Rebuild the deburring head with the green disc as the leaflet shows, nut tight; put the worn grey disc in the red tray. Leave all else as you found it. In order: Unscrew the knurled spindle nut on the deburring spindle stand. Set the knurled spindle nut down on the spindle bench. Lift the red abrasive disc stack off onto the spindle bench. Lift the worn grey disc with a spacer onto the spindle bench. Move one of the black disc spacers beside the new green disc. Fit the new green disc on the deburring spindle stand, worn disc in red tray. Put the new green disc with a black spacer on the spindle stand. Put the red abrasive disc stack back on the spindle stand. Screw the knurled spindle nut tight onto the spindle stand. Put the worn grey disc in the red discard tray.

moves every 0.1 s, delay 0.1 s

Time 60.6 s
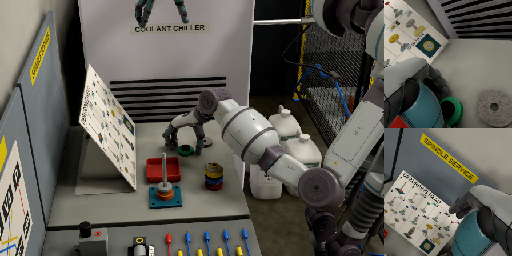C530 R476645668500600500403500475119t521486652i530630654m506630655e568553763 L494752648500600500590500456069t522487653i530398655m506397654e591726552

Lt500495500i500505500m500505500
Lt500496500i500505500m500505500
Lt500496500i500505500m500505500
Lt500496500i500505500m500505500
Lt500496500i500505500m500505500
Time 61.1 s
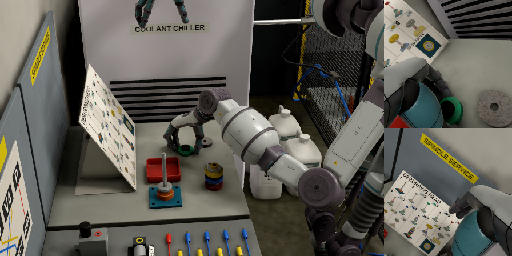C530 R476645668500600500403500475119t521486652i530630654m506630655e568553763 L494752648500600500590500456056t522481653i530405655m506404654e591726552

Lt500501500i501500500m500505500
Li500499500m500501500
Lt500495500i500503500
Lt500488499i500507499m500502499
Lt501484498i500510499m500504499
hold
Lt501485498i499510499m500506499
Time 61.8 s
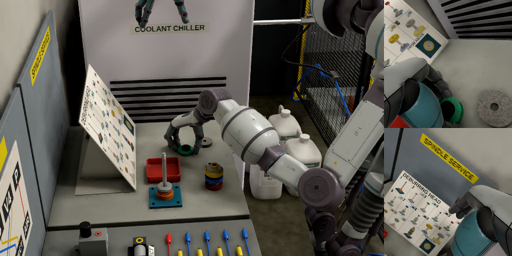C530 R476645668500600500403500475119t521486652i530630654m506630655e568553763 L494752648500600500590500456051t522478653i530407655m506407654e591726552

hold
hold
L500489499i500510498
L499477496
L496469487500499500500e490487489
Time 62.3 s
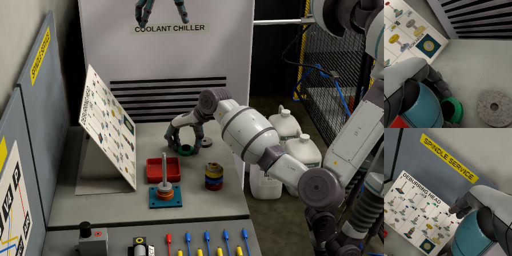C530 R476645668500600500403500475119t521486652i530630654m506630655e568553763 L494749647500600500590501456050t522479653i530408655m505408655e589725551

L495469477500498499500
L492470466500497499500
L491472461500497500500
L491473458500496500500
L491473458500496500500
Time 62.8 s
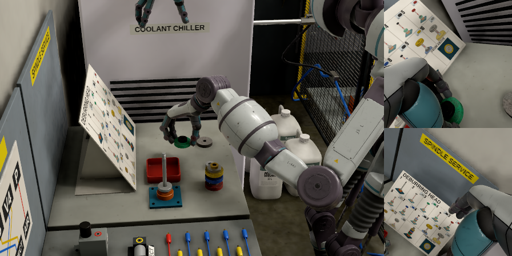C530 R476645668500600500403500475119t521486652i530630654m506630655e568553763 L491735634500600500592501460050t522479653i530408655m505408655e588719543

L490473459500496500500
L490473459500496499500
L490472458500497499500
L490473458500497500500
L490474458500496500500
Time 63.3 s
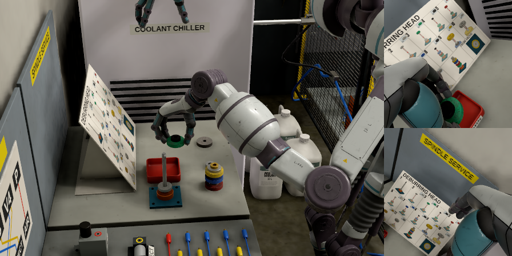C530 R476644668500600500403500475119t521486652i530630654m506630655e568553763 L486720612500600501594500466050t522479653i530408655m505408655e588711531

L490473458499496500500
L491473459499496500500
L491475462500497500500
L492483467500497500500
L494492475500497500500e503490488
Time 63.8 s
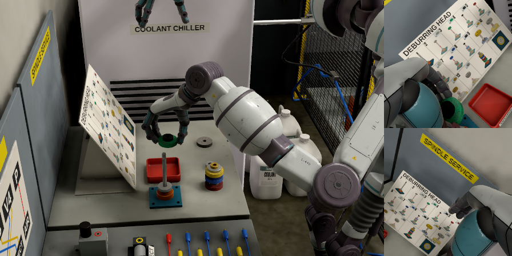C530 R476644668500600500403500475119t521486652i530630654m506630655e568553763 L481706590500600500596501472050t522479653i530408655m505408655e589703521

L496505484
L498515492
L500513498
L500504499
hold
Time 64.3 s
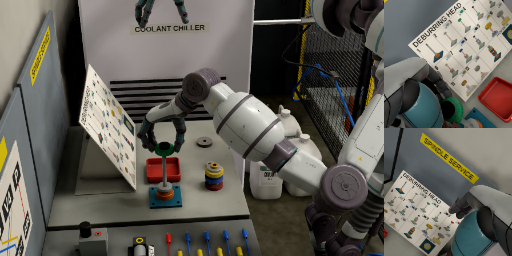C530 R476645668500600500403500475119t521486652i530630654m506630655e568553763 L479708582500600501597500475050t522479653i530408655m505408655e592702518

hold
hold
L499500500
hold
L499502501
L500504501
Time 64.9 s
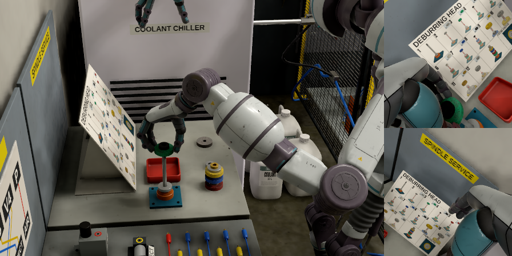C530 R476645668500600500403500475119t521486652i530630654m506630655e568553763 L479708582500600500597501475050t522479653i530408655m505408655e592702518

L500505500
L500505499
L500505500
L500505500
L500505500
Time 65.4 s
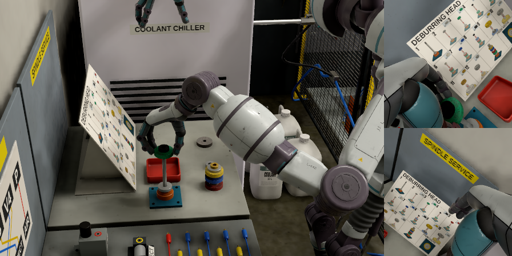C530 R476645668500600500403500475119t521486652i530630654m506630655e568553763 L479711582500600500597501475050t522479653i530408655m505408655e593703518

L500505500
L500505500
L500505500
L500505500
L500505500
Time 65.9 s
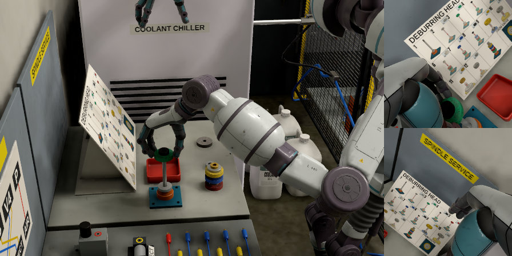C530 R476644668500600500403500475119t521486652i530630654m506630655e568553763 L479714582500600500597501475050t522479653i530408655m505408655e594704519

hold
hold
hold
L500510500
L500521500
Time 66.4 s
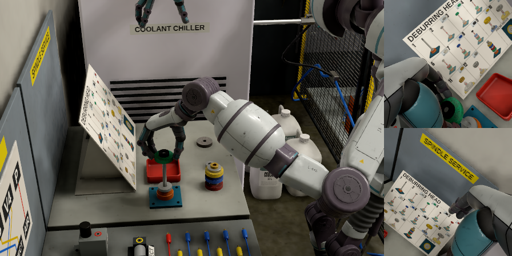C530 R476644668500600500403500475119t521486652i530630654m506630655e568553763 L479715582500600500597501475050t522479653i530408655m505408655e594704519

L501529500
L500529500
L500531500
L500531500
L500526500
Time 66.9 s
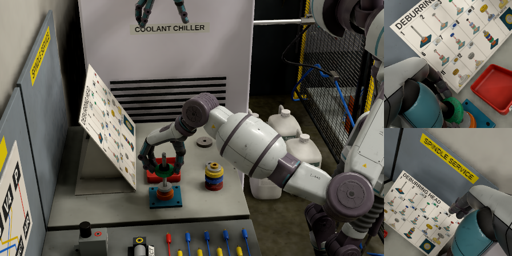C530 R476645668500600500403500475119t521486652i530630654m506630655e568553763 L479731582500600501597500475050t522479653i530408655m505408655e600711520

L500520500
L500514500
L501510500
L500505500
hold
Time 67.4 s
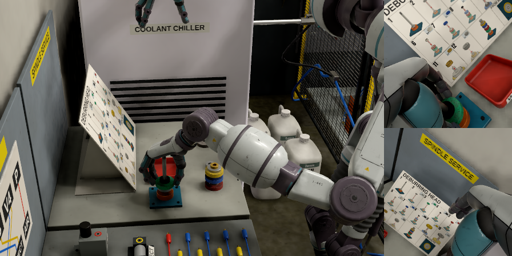C530 R476645668500600500403500475119t521486652i530630654m506630655e568553763 L479739582500600501597500475050t522479653i530408655m505408655e602713521

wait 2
L500500500t500492499i500505499m500503499
L500501500t500499500i500501500m500501500
Lt500501500i500499500m500499500
hold
L500499500t500501500i500499500m500499500
L500496500i500499500m500498500
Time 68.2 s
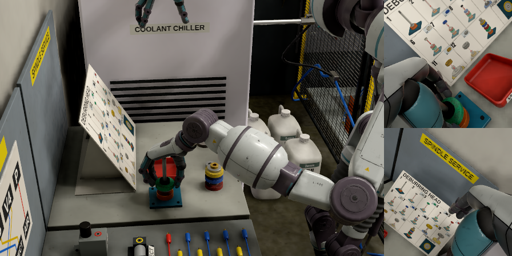C530 R476645668500600500403500475119t521486652i530630654m506630655e568553763 L479740582500600501597501475054t522481653i530406655m505407655e602713521

L500486500t500505500i500495500m500495500
L500475500t500507500i500492500m500491500
L501463500t500509500i500490500m500490500
L502455501t500507500i500491500m500491500
L508451503
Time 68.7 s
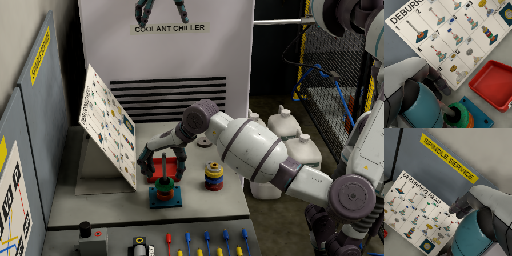C530 R476645668500600500403500475119t521486652i530630654m506630655e568553763 L479727582499600501597501475072t521489654i530397655m505396655e598708520

L516454507
L528465512500501499500e499489491
L538477516500502499500
L545491519500502499500
L548502520500502499500
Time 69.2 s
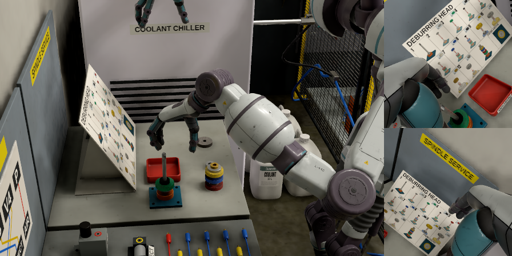C530 R476645668500600500403500475119t521486652i530630654m506630655e568553763 L490709587499600500596501474079t521492654i530393655m505393655e598704516

L547511520500503499500
L544517519500503499500
L537529515
L528538512
L516538507
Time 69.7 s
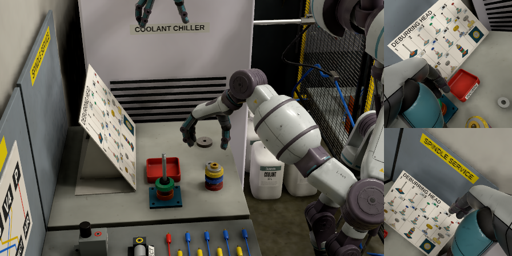C530 R476644668500600500403500475119t521486652i530630654m506630655e568553763 L513716596499600500595501470079t522492654i530393655m505393655e611710513

L506530503
L501518500
hold
hold
hold
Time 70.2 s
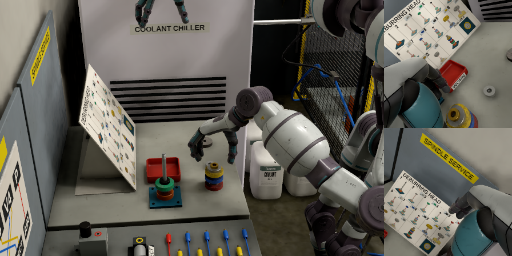C530 R476644668500600500403500475119t521486652i530630654m506630655e568553763 L517728598500600500595500470079t522492654i530393655m505393655e619715514

L500510501
L500521501
L500529500
L500531499
L500532500
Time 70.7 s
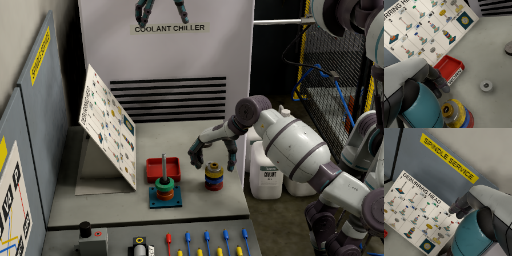C530 R476645668500600500403500475119t521486652i530630654m506630655e568553763 L517737598500600500595500470079t522492654i530393655m505393655e622717515

L501531500
L501524500
L500517500
L500511500
L500508500
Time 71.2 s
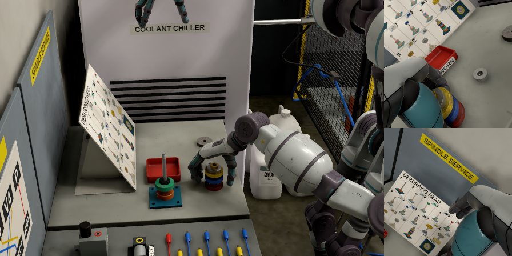C530 R476644668500600500403500475119t521486652i530630654m506630655e568553763 L518751598500600500595500470079t522492654i530393655m505393655e628721517

L500504500
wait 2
Lt500498500i500501500m501502500
Lt500495500i500504500m501505500
hold
Lt500496500i500504500m500505500
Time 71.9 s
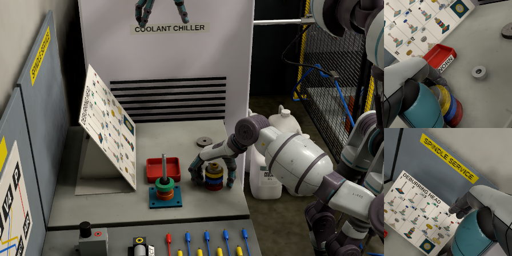C530 R476645668500600500403500475119t521486652i530630654m506630655e568553763 L518752599500600500595500470075t522490654i530394655m506395655e628721517

Lt500496500i500505500m500505500
Li500505500m500505500
Lt500497500i500505500m500506500
Lt500496500i500505500m500506500
Li500505500m500506500
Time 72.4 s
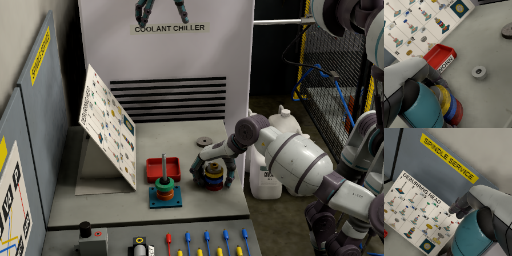C530 R476645668500600500403500475119t521486652i530630654m506630655e568553763 L518752598500600500595500470062t522484654i530401655m506403655e628721517

Lt500496500i500505500m500501500
Lt500496500i500506500
Lt499500500i500506500
Lt500495499i500504499m500504499
Lt501488498i499507498m500506498
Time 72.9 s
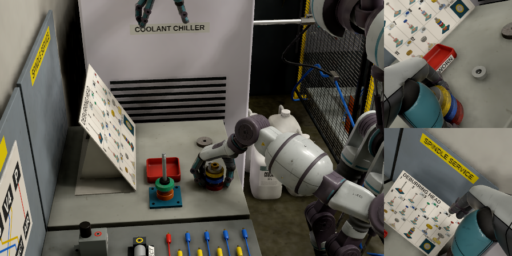C530 R476645668500600500403500475119t521486652i530630654m506630655e568553763 L518752599500600500595500470054t521481654i530408655m506406655e628721517

Lt501482497i499509498m500507498
hold
Lt501483497i500511498m500507499
Lt501483498
hold
L500498500
L499488500e494494496
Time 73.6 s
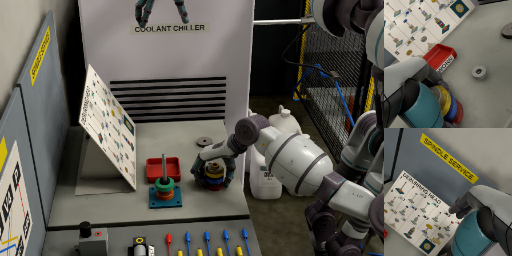C530 R476644668500600500403500475119t521486652i530630654m506630655e568553763 L518752598500600500595500470050t522479653i530409654m506408655e628721517

L497476499
L490464495
L482459493
L475457490500499500500
L471459488
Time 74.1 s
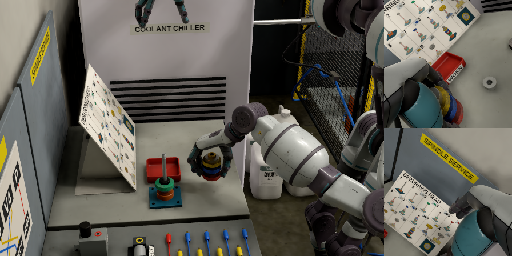C530 R476644668500600500403500475119t521486652i530630654m506630655e568553763 L512736596499600500595501470050t522479653i530409654m506409655e618715515

L470459487500499500500
L470458488500499500500
L471459488500498500500
L471459487
L471459488500499500500
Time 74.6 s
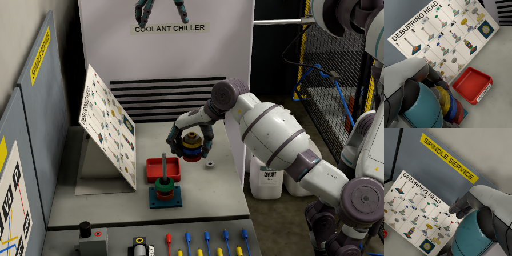C530 R476645668500600500403500475119t521486652i530630654m506630655e568553763 L498717590500600500596500472050t522479653i530409654m506409655e604708515

L470460488500499500500
L472467488500498500500
L475478490
L481496492
L487512493
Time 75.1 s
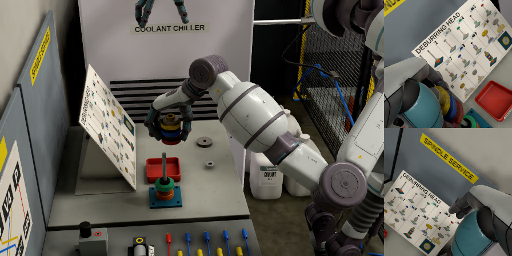C530 R476645668500600500403500475119t521486652i530630654m506630655e568553763 L483699584501600501597500475050t522479653i530409654m506409655e590699517

L493523496
L497524499
L500516500
hold
hold
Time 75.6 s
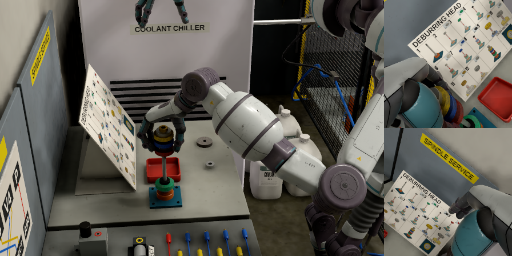C530 R476645668500600500403500475119t521486652i530630654m506630655e568553763 L479709582500600501597500475050t522479653i530409654m506409655e592702518

hold
hold
L499499501
L499500502
L499501502
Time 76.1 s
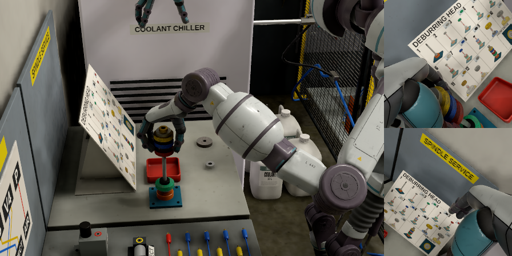C530 R476645668500600500403500475119t521486652i530630654m506630655e568553763 L479708582500600501597500475050t522479653i530409654m506409655e592702519

L500503501
L500504500
L500505500
L500505500
L500505500
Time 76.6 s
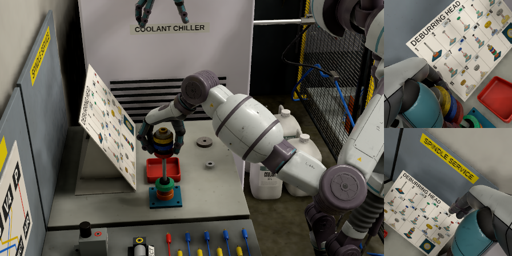C530 R476644668500600500403500475119t521486652i530630654m506630655e568553763 L479710582500600500597500475050t522480653i530409654m506409655e592703519

hold
hold
L501499501
hold
L500501500
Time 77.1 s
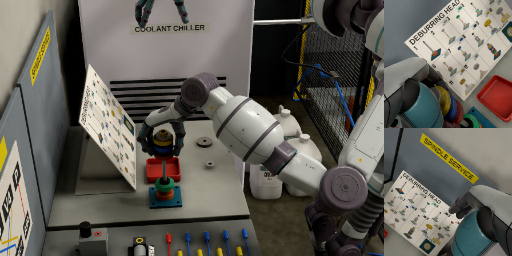C530 R476645668500600500403500475119t521486652i530630654m506630655e568553763 L479712582500600500597500475050t521480653i530409654m506409655e592703519

L500508500
L500517500
L500523500
L500524501
L501524501
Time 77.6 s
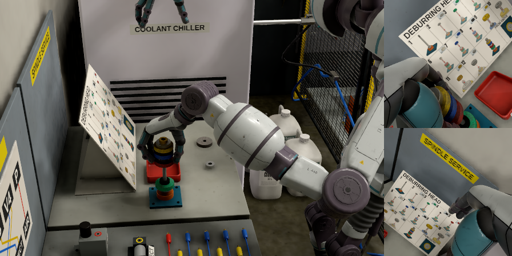C530 R476645668500600500403500475119t521486652i530630654m506630655e568553763 L479720582500600501597500475050t521480653i530409654m506409655e595706520

L501523501
L501523500
L500520500e506505500
L500515500e505503499
L500510500
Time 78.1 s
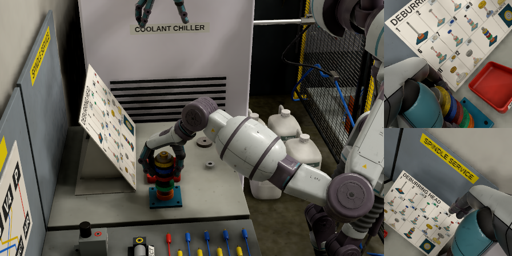C530 R476645668500600500403500475119t521486652i530630654m506630655e568553763 L479732582500600500597500475050t521480653i530409654m506409655e599710520

hold
L501501501
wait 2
L500500500t501491499i500505499m500503499
L500501500t501500500i500501500m500501500
Lt500501500i500499500m500499500
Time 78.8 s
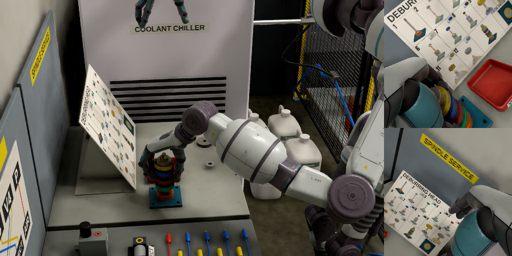C530 R476645668500600500403500475119t521486652i530630654m506630655e568553763 L479734582500600500597500475051t521480653i530409654m506408655e600711521

hold
L500499500i500499500m500499500
L500496500
L500485500
L500473500
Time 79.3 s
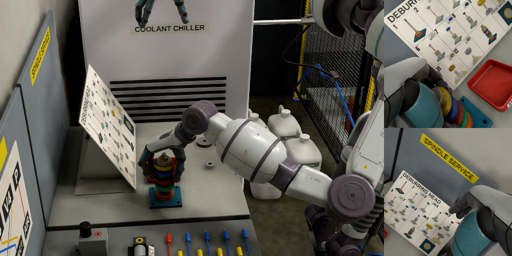C530 R476645668500600500403500475119t521486652i530630654m506630655e568553763 L479731582500600501597500475054t521481653i530407655m506407655e599710520

L500463500t500498500m500499500
L500458500
L500455501
L502460502t500498500
L507475508i500499500
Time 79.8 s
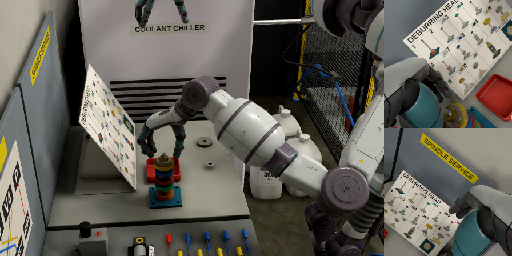C530 R476644668500600500403500475119t521486652i530630654m506630655e568553763 L479712583500600500597501475053t522480653i530407655m506406655e593704519

L513490516500501500500
L521506525500503500500
L528517532500504500500
L532523536500504499500
L533523538500504499500
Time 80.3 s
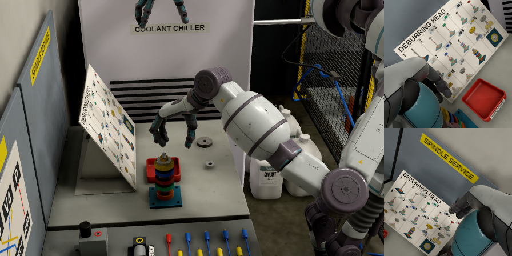C530 R476645668500600500403500475119t521486652i530630654m506630655e568553763 L491714596500600500595500470052t522479653i530406655m505406655e595708521

L532523538500504500500
L532524538500504500500
L532524537500504500500e511516509
L532525537500504499500
L529531533500504499500
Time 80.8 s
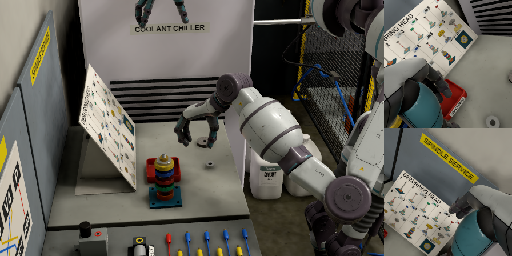C530 R476645668500600500403500475119t521486652i530630654m506630655e568553763 L506725615499600500593501464052t522479653i530406655m506406655e600715525

L524537527
L515537516
L506531507
L502519502
hold
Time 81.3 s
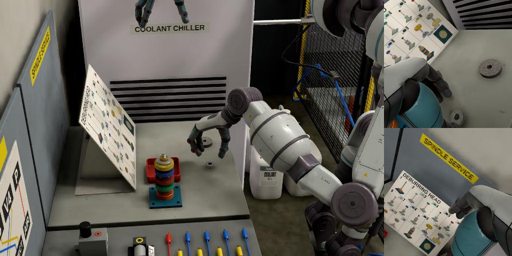C530 R476644668500600500403500475119t521486652i530630654m506630655e568553763 L515742625500600500592500462052t522479653i530406655m506406655e608724530

hold
hold
L500509500
L499518499
L500519499
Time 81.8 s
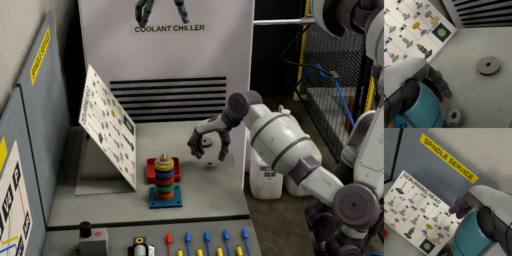C530 R476645668500600500403500475119t521486652i530630654m506630655e568553763 L515745625500600500592500462052t522479653i530406655m506406655e610725530

L500515500
L500511500
L500508500
L500504500
hold
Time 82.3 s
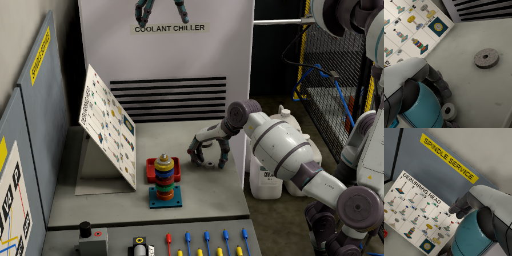C530 R476644668500600500403500475119t521486652i530630654m506630655e568553763 L515752625500600500592500462052t522479653i530406655m506406655e613727531

hold
Lt500498500i500502500m500502500
Lt500494500i500505500m500506500
hold
Lt500495500i500505500m500506500
Lt500496500i500505500m500506500
Lt500496500i500505500m500506500
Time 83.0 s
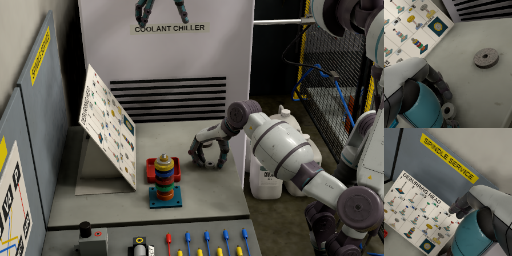C530 R476645668500600500403500475119t521486652i530630654m506630655e568553763 L515752625500600500592500462041t522473654i530411655m506412655e613727531

Lt499495500i500505500m500506500
Lt499495500i500505500m500506500
Lt500495500i500505500m500506500
Lt500495500i500505500m500506500
Lt500500499i500505500m500500499
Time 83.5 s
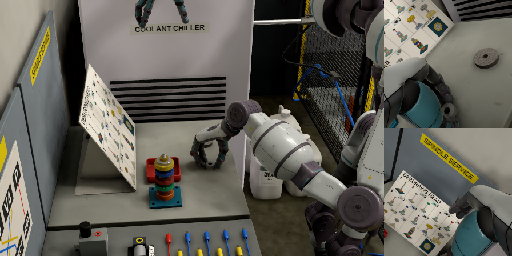C530 R476645668500600500403500475119t521486652i530630654m506630655e568553763 L515752625500600500592500462026t521467654i530419655m505421655e613727531

Lt500496499i500501500m500503499
Lt501491498i500503499m501504498
Lt501488498i499504499
hold
Li500505499m500505499
